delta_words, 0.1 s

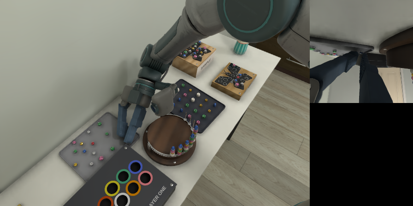R -82 538 300, -33 51 -80, 85 -21 -48, 10. Base. Camera 565, 0 78 63, 100 0 0

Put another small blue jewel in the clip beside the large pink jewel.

R left 5 away 3 B500500500
